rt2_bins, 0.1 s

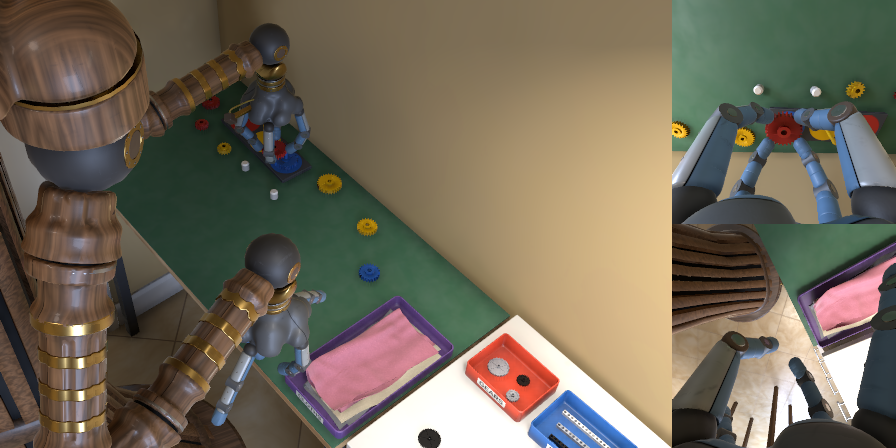R 299 -213 974, -1 5 -100, 54 -84 -5, 28, tips 0 -24 179, 146 0 157, 0 24 179, -146 0 158. L 527 366 880, 1 0 -100, -88 48 -1, 49, tips 0 33 178, 33 0 178, 0 -35 178, -35 0 178. Base. Camera 21 -1018 2297, 29 59 -75, 91 -41 3

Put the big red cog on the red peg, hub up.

0 128 128 128 128 128 128 218 128 128 128 128 128 128 128 128 128 128 128 128 126 140 129 128 128 128 210 128 128 128 128 128 128 128 128 128 128 128 128 128 128 128
